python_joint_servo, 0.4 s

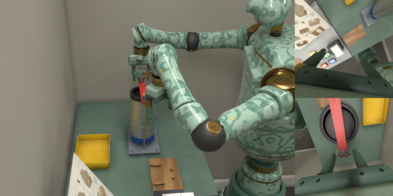R joints 77 23 -55 77 122 -143 -6, 557 -169 296, 1 0 -100, 96 28 1, 53. L joints 85 46 -58 110 157 -155 94, 435 233 376, 0 0 -100, -55 -83 0, 110. Torso joints 371. Base. Camera 362 1235 1043, 10 -85 -52, -99 -12 1
right.servo_j([1.344, 0.401, -0.968, 1.344, 2.130, -2.502, -0.103])
right.gripper.move(0.053)
left.servo_j([1.478, 0.804, -1.013, 1.921, 2.737, -2.698, 1.646])
left.gripper.move(0.110)
torso.move(0.371)
base.move(0.000, 0.000, 0.000)

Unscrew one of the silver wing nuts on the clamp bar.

right.servo_j([1.341, 0.427, -0.959, 1.346, 2.133, -2.504, -0.121])
left.servo_j([1.479, 0.803, -1.014, 1.921, 2.737, -2.698, 1.647])
